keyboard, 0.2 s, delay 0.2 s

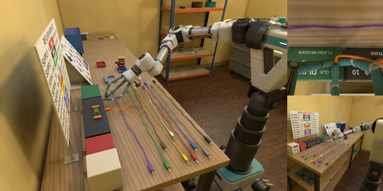R -201 511 809, -74 60 -29, 4 -40 -92, 2, tips 0 -9 198, 9 8 199, -1 1 196. Base. Camera 567, 0 53 85, 100 0 0

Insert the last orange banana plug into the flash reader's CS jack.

> d5 j1 z16 thumb 0 -2 1 index 2 1 1 middle -3 2 1
